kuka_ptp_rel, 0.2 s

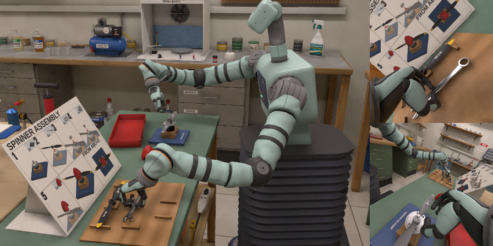R joints 72 36 -35 77 137 -111 12, 515 -67 121, -40 6 -91, 15 99 0, 12, tips 14 22 91, 14 57 92, 5 37 63. L joints 33 51 7 77 79 -85 12, 586 475 7, 1 0 -100, -99 13 -1, 4, tips 14 -26 91, 15 -48 92, 6 -37 53. Torso joints 199. Base. Camera 416 1499 683, 1 -93 -36, -100 -1 -1

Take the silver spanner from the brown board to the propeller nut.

R: PTP_REL {A1 0.04, A2 -0.07, A3 -0.03, A4 -0.08, A5 -0.04, A6 0.00, A7 0.00}
R: GRIP(12.2)
L: PTP_REL {A1 -0.18, A2 -0.10, A3 0.03, A4 -0.15, A5 -0.10, A6 0.30, A7 -0.31}
L: GRIP(0.0)
L: SET_thumb({thumb_x -0.3, thumb_y 3.7, thumb_z 1.8})
L: SET_index({index_x -0.7, index_y -2.9, index_z 1.8})
